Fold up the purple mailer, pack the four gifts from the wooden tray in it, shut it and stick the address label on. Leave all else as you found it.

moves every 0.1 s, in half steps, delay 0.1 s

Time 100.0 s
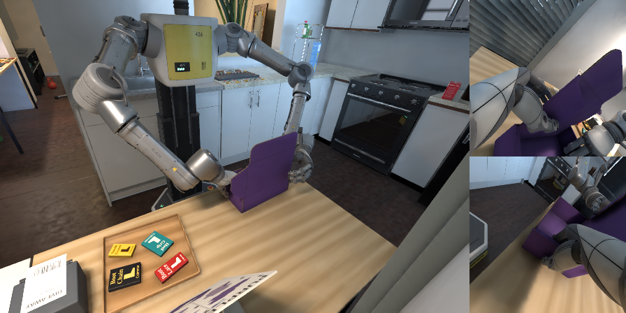C532 R498643405500600502581499558004t519552632i525572634m506572635r489571632e411543394 L553616410416518449448500586043t512489634i524430636m507430635r489429631e581552523

Rt502523488 Li500506500m500505500r500505500
Rt502523488 L497500499i500506500m500505500r500505500
Rt502523488 L496500500i500506500m500506500r500505500
Rt502523488 L496500502i500506500m500506500r500505500
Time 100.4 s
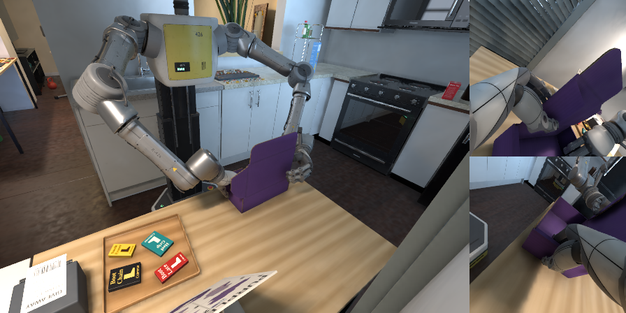C532 R498643405500600502581499558004t519552632i525572634m506572635r489571632e411543394 L552616410416518449448500585036t512489634i524437636m507436636r489435632e581552523

Rt502523488 L496500502i500506500m500506500r500506500
Rt502523488 L496500502i500505500m500506500r500506500
Rt502523488 Lt501486499i499504498m500501499r500507500
Rt502523488 L498498501t502475497i498508495m499503497
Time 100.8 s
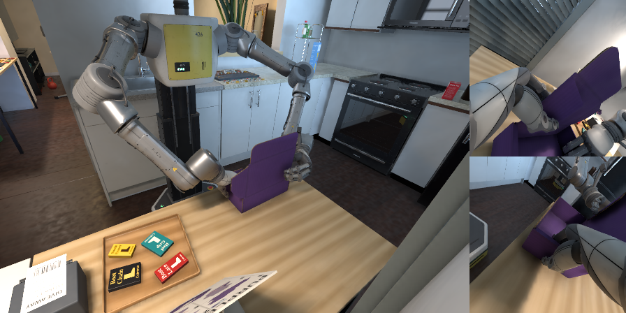C532 R498643405500600502581499558004t519552632i525572634m506572635r489571632e411543394 L552616411416518449448500585029t512489634i525444636m507444636r489443632e581553524

Rt502523488 Lt503465493i498512493m499505496
Rt502523488 Lt502471492i498510494
Rt502523488 Lt501476493i497513495m500508498r500501500
Rt502523488 Lt501477493i496518493m500507498r500502500
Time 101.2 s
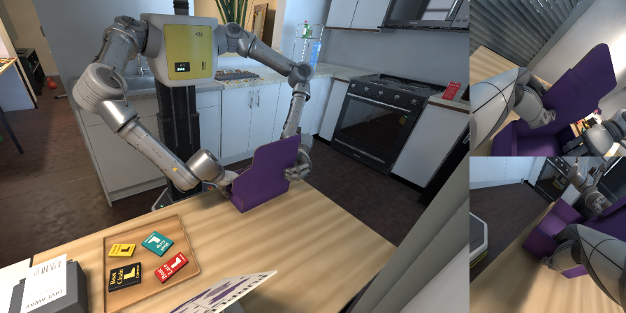C532 R498643405500600502581499558004t519552632i525572634m506572635r489571632e411543394 L551616411416518449448500585005t515469632i523448633m506448632r489447632e581553524

Rt502523488 Lt501476493i495519492m500509498
Rt502523488 Lt502472491i494517492
Rt502523488 Lt502470490
Rt502522489i499488497m500493498 Lt502470490i495515492
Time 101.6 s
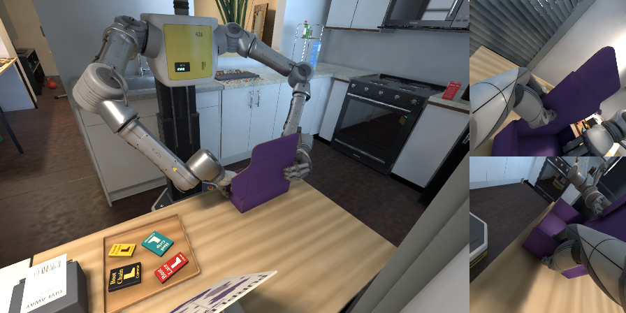C532 R498643405500600502581499558004t519552632i525572634m506572635r489571631e411543394 L552616411416518449448500585004t515471633i524452634m508451634r489448632e581553524

R494514501t501511495i499494499m500497499r500498499 Lt503470490
R494510501t500499500i499500500m500499500r500500501 Lt503470489
R496508500i500501500m500501500r500501500 Lt503470490m498507496
Lt503470490
R496478500t500500499i501500500m500501500r500501499 Lt503470490
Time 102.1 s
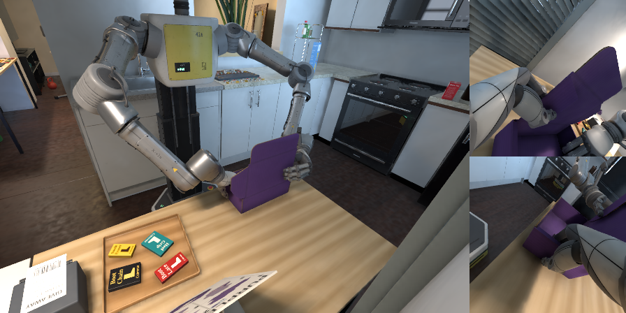C532 R498644405500600502581499558007t519550632i525574634m507573635r489572632e411543394 L552616410416518449448500585004t515471634i524452634m508451634r489448632e581553524

R495438503t500499500i500501500m500501500r500502500 Lt503470490
R498408501t499493500i500505500m500505500r500505500 Lt503471490m498508495
R498400501t497482501i500512500m500509500r500508500 Lt503471490
R484420491t496475501i500514500m500511500r500510500 Lt503471490m499509495
